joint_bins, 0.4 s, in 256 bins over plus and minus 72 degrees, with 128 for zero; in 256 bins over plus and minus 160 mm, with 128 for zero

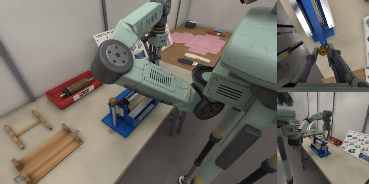R joints -50 115 57 124 50 100 -152, 511 -125 1029, -1 -1 -100, 92 -39 0, 28. Torso joints 601. Base. Camera 195 463 1385, 44 -62 -65, -81 -59 3

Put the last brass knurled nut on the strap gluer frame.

125 127 132 132 131 124 123 39 128 128 128 128
